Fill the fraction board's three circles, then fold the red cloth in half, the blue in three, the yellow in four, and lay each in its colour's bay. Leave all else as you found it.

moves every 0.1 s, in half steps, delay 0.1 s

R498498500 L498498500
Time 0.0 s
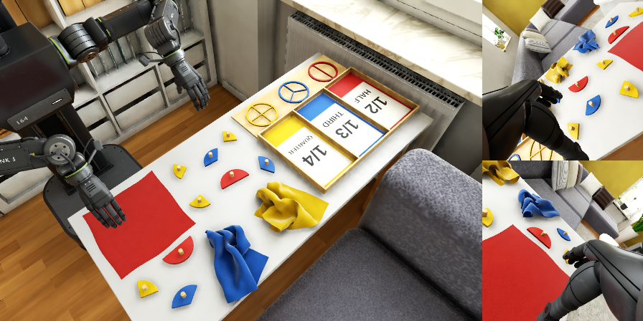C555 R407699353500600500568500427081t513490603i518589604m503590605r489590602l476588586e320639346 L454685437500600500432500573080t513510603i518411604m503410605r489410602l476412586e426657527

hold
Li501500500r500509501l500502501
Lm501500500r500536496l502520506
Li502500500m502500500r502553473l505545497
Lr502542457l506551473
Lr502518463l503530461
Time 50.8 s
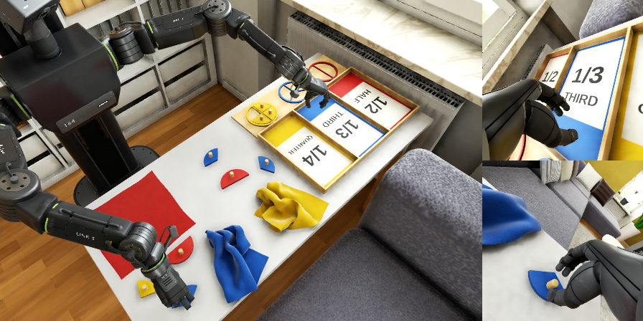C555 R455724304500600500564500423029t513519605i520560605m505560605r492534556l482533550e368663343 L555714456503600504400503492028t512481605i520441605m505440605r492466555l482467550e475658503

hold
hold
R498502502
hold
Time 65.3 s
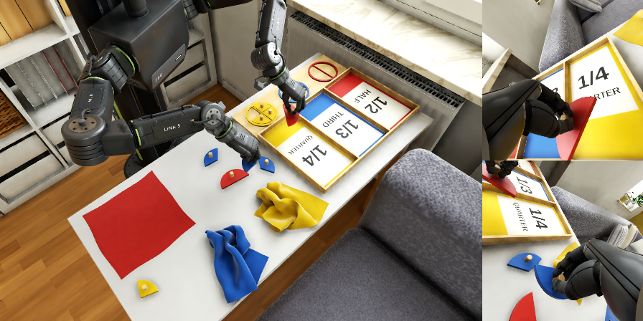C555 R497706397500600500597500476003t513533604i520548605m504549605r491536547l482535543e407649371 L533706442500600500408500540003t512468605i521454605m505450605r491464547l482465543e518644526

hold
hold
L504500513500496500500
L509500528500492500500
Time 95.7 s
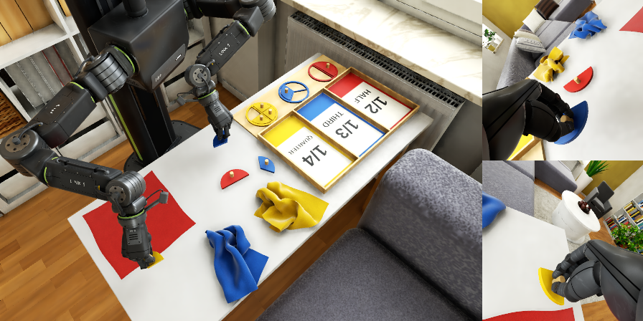C555 R435710326500600500514500401004t512531604i520546605m505548605r492536547l482535543e360666376 L476712425500600500438500578003t513470604i521455606m505453605r491465547l482465543e508644499

R547494622502452500500t501511496 L577498581500540500500
R547494622502452500500 L575498580500540500500
R547494622502452500500 L575498580500538500500
R547494622502452498500 L575496578500538500500
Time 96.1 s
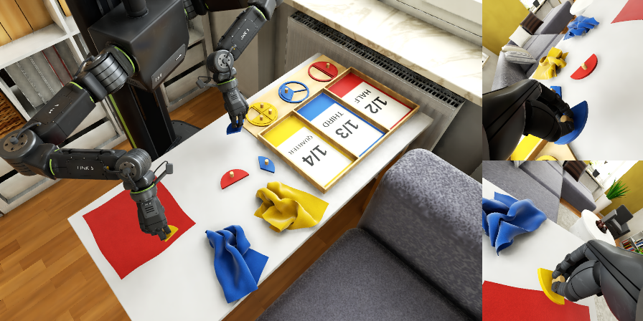C555 R442710344500600499538499408004t512531604i520545605m505548606r492536547l482535543e358668377 L488712437500600500455500590003t513470604i521455606m505453605r491465547l482465543e517644519

R547494622502452498500 L577496579500538500500
R547496622502450498500 L575496578500538500500e499494620
R547496622502452500500 L573498578500538500500
R550496621502452500500 L570498573500536500500
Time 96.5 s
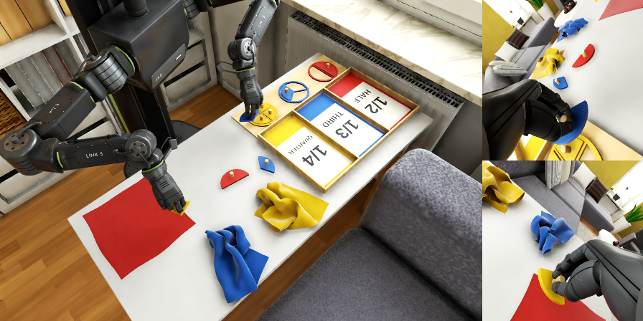C555 R450709362500600499560499420004t512531604i520545605m505548606r492536547l482535543e359666377 L500712449500600500474500597003t513470604i521455606m505453605r491465547l482465543e519645539

R554498621502454500500 L565498568500534500500
R557502622502456500500 L560498562500532500500
R561504623502458500500 L555498559500530500500
R561504623502458498500 L551500556500530500500
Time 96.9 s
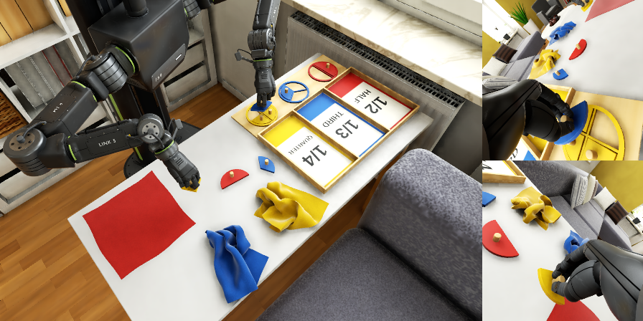C555 R456708377500600499575500434004t512531604i520545605m505548606r492536547l482535543e366663373 L509712458500600500491500600003t513470604i521455606m505453605r491465547l482465543e517645554

R561504623502458498500e605456480 L547500555500528500500
R561504623502458498500e611456483 L547500553500528500500
R561504623502460500500 L547500553500528500500i498506497r500499499
R562506621500460500500 L545502553500528500500
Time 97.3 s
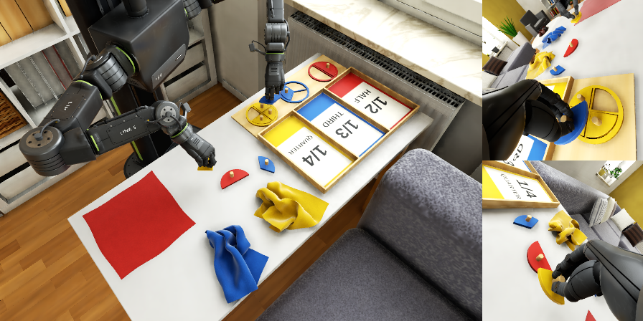C555 R466709395500600500588500452004t512531604i520545605m505548606r492536547l482535543e381657370 L517712466499600500506500600003t513470604i521455606m505453605r491465547l482465543e516649562

R564506621500460500500 L545502553500528500500
R564506621502460500500e634470514 L545502553500528500500e493522525
R564504621502460498500e632474524 L547500553500528500500e494518523
R562504621502460498500e631478531 L547500553498528498500e493516519
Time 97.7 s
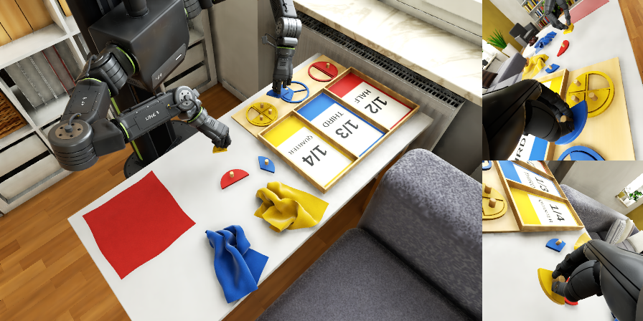C555 R476710413500600499596500471004t512531604i520545605m505548606r492536547l482535543e401652370 L524712474499600500520500598003t513470604i520455605m505453605r491464547l482465543e515654568

R562504621502460498500e627484539 L545500553500528498500
R563504623502458498500e624488546 L545500553500528500500
R564506621502458498500e620494554 L545500553500526500500
R562506621502460498500e615496561 L546502551500526500500
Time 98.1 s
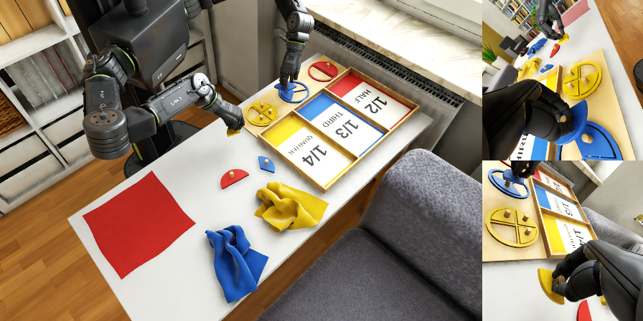C555 R487711433500600500600500495004t512531604i520545605m505548606r492536547l482535543e420648375 L532712483500600500536500593003t513470604i520455605m505453605r491464547l482465543e514656571

R559508614500462498500 L542502548500524498500
R553512601500466498500t502510497 L537508543500522500500
R544520581500474498500 L531516534500518500500
R534526561502480498500 L522524524
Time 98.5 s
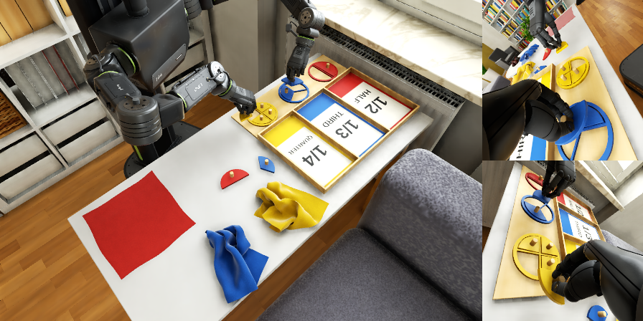C555 R495712449500600499599500513004t512531604i520545605m505548606r492536547l482535543e437647384 L539713490500600500547501588003t513470604i520455605m505453605r491464547l482465543e513658571

R525532543502486498500 L515532517502508498500
R519536532502490498500 L510534512
R514532523 L506532509
R511526516500496500500 L505524507
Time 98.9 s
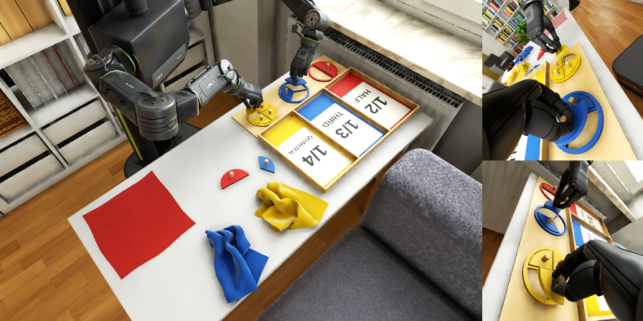C555 R501716459500600500597500524004t513530604i520545605m505548605r492536547l482535543e444651389 L543717494499600500553500585003t513470604i520455605m505453605r491464547l482465543e514661571

R508516512500496500500 L501516504
L500508502
hold
hold
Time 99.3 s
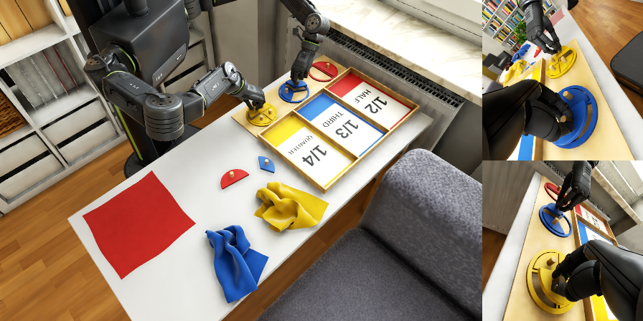C555 R503720461500600500596500526004t513530604i520545605m505548605r492536547l482535543e447653390 L544721495500600500553500585003t513470604i520455605m505453605r491464547l482465543e514662570

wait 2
Lt500490497
hold
R496500497 L496498497
hold
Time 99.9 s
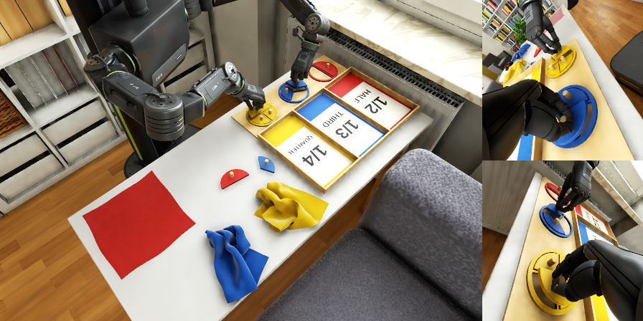C555 R503720461500600500596500526004t513530604i520545605m505548605r492536547l482535543e447653391 L544721495500600500553500585003t513470604i520455605m505453605r491464547l482465543e514662570

hold
R496500497 L496498497
hold
hold
hold
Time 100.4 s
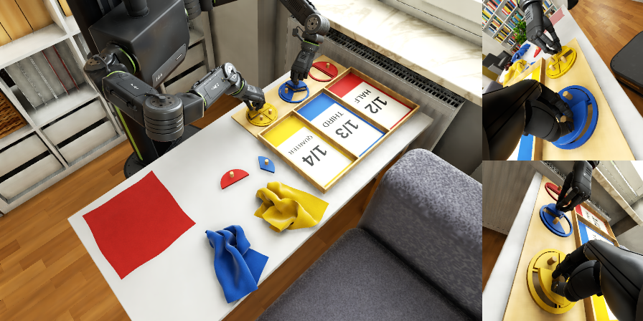C555 R503720461500600500596500526004t513530604i520545605m505548605r492536547l482535543e447654390 L543721495500600500553500585003t513470604i520455605m505453605r491464547l482465543e514662570

R496500499 L498498500498502500500
R496502501498500498500 L496500499496504497500
R496506501497502495500 L496502501495506495500
R495510503495502495500 L494504501493506493500
R493510503493502495500 L494504501493506493500
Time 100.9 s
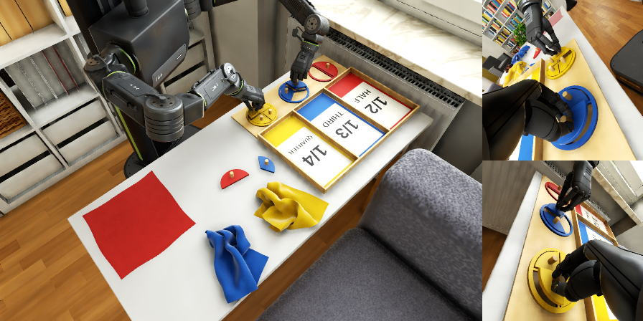C555 R502721461501600499597499526004t513530604i520545605m505548605r492536547l482535543e447654390 L543721495501600498555501584003t513470604i520455605m505453605r491464547l482465543e514662571

R494510501 L494504501495506493500
R496506501
R498504500498500498500 L496500499498502498500
R498500500
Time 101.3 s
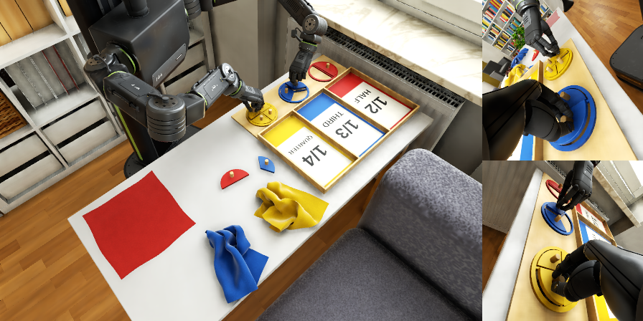C555 R502722461503600496597498525004t513530604i520545605m505548605r492536547l482535543e448655391 L543722495504600496557501582003t513470604i520455605m505453605r491464547l482465543e513663572

hold
Li499505498
hold
hold
R498500500
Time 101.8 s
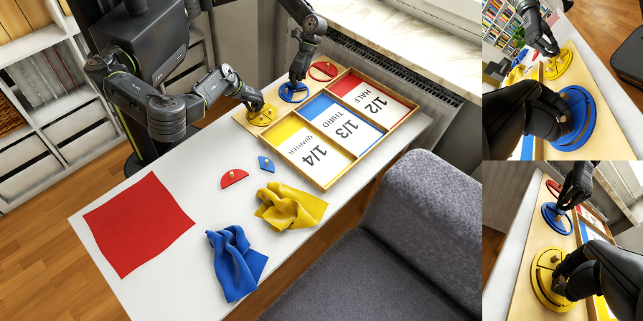C555 R502722461503600496597498525004t513530604i520545605m505548605r492536547l482535543e448655391 L543722495504600495557501582003t513470604i521455605m505453605r491464547l482465543e513663572

R498502500 L498500500
R498504500e503498505 L498502502
R498506500 L498506502
R498506500 L498506502e503498492
R496508499 L498508500
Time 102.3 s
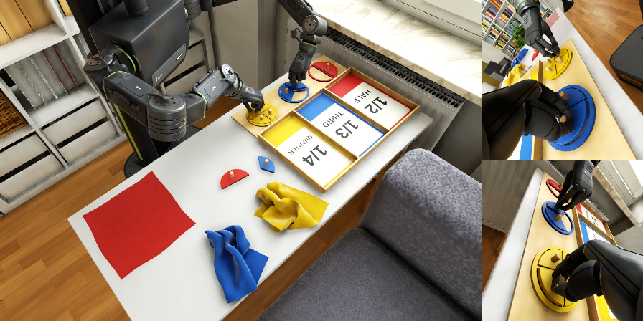C555 R502723461503600496597498525004t513530604i520545605m505548605r492536547l482535543e448655391 L543723495504600495557501582003t513470604i521455605m505453605r491464547l482465543e513663572

hold
R498504500 L498504500
R498502500
L498500500
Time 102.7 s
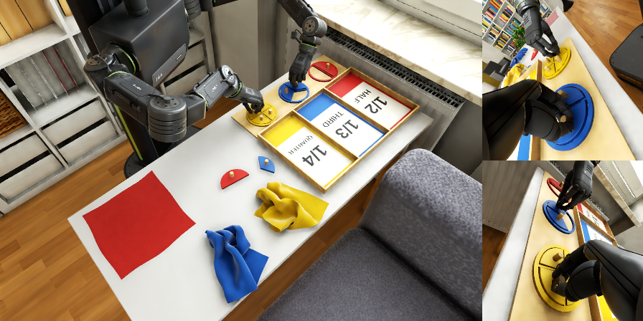C555 R502724461503600496597498525004t513530604i520545605m505548605r492536547l482535543e448656391 L543724495504600495557501582003t513470604i521455605m505453605r491464547l482465543e513663572

hold
hold
Rt500505498i499497499m500496498 Lt500495498i499502499m500503498
Rt500499500i500499500m500499500 Lt501500500i500501500m500501500
Ri500501500m500501500 Lt500501500i500499500m500499500
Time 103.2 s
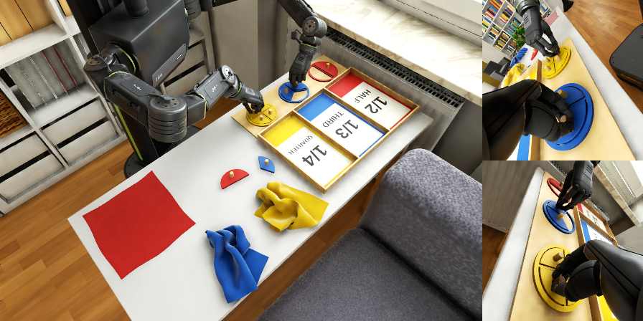C555 R502724461503600496597498525004t513530604i520545605m505548605r492536547l482535543e448656391 L543724495504600495557501582004t513470604i521455605m505453605r491464547l482465543e513663572

Rt500499500i500502500m500502500 Lt500501500i500498500m500498500
Rt500498500i500503500m500503500 Lt500502500i500498500m500498500
Rt500498500i500503500m500503500 Lt500503500i500497500m500497500
Rt500492500i500510500m500508500r500500501l500500501 Lt500508500i500490500m500491500r500501503l500500502
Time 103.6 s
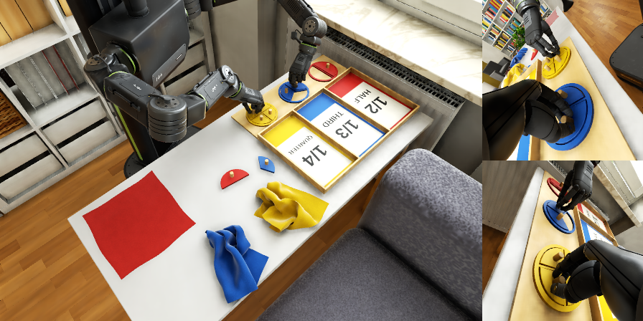C555 R502724461503600496597498525009t512528604i520548606m505550606r492536547l482535543e448656391 L543724495504600495557501582008t513472604i521452605m505451605r491464547l482465543e513663572

Rt500492500i500511500m500509500r500498505l500498504 Lt500508500i500489500m500490500l500501503
Rm500506500l500499503 Li499492500m500493500r500502506l501503504
Rr500499503 Li499496500r500500503l500501504
Rr500500502l500500501 Lr500499503
